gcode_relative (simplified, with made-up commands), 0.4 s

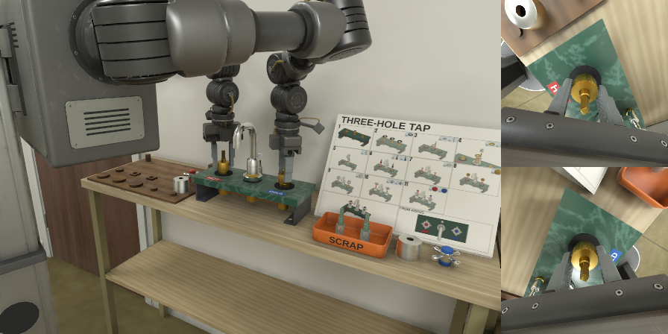R 533 -103 106, 0 0 -100, -48 -88 0, 37. L 464 89 106, 0 0 -100, 92 -39 0, 38. Base. Camera -148 -742 434, 62 72 -31, 76 -65 1

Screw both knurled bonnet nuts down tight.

T1 G91 G1 X0.3 Y-0.3 Z-0.5 A0.3 B0.1 C-49.4 S0.5
T2 G91 G1 X-0.4 Y0.0 Z-0.4 A0.0 B-0.2 C-49.3 S0.0
